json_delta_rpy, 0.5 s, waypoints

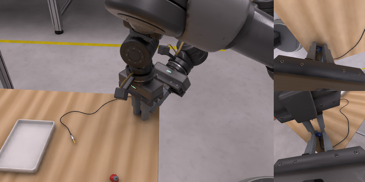R 430 379 19, -7 88 -48, 100 6 -3, 22. L 425 410 13, 1 -3 -100, 100 9 0, 20. Camera 24 770 535, 58 -50 -64, -65 -76 0

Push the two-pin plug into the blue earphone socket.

{"right": {"position": {"x": 0.6, "y": -1.6, "z": 0.6}, "rotation": {"roll": 0.1, "pitch": 0.0, "yaw": -0.1}}, "left": {"position": {"x": -0.1, "y": -0.2, "z": -1.2}, "rotation": {"roll": -0.1, "pitch": 0.1, "yaw": -0.1}, "grip": 0.00}}
